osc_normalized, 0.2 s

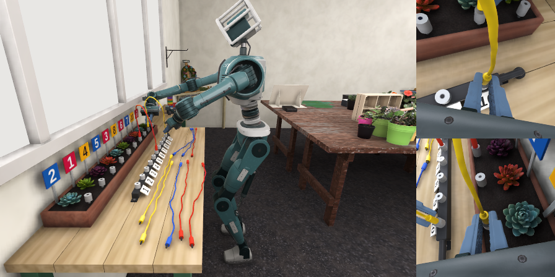R 586 -70 99, 0 74 -67, 100 0 0, 11. L 467 -25 65, 60 -37 -71, -52 -86 0, 11. Base. Camera 235 1273 466, -2 -94 -33, -100 2 1

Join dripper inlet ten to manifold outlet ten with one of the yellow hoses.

[-0.001, -0.008, -0.070, -0.023, 0.014, 0.001, 1.00, 0.005, 0.011, -0.068, 0.016, 0.033, 0.006, 0.99, 0.000, 0.000, 0.000]
